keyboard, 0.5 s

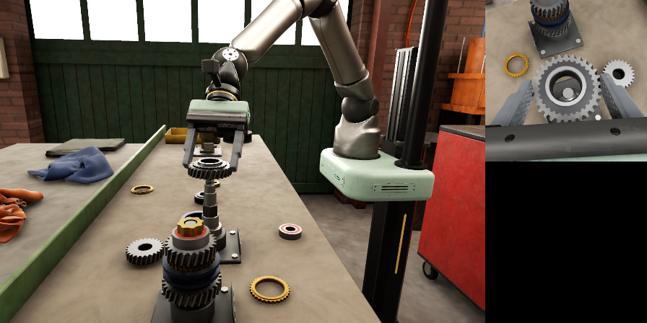R -54 156 554, -12 75 -66, -98 0 17, 74. Base. Camera 328, 0 27 96, 100 -2 0

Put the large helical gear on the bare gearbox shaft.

> f31 w2 x9
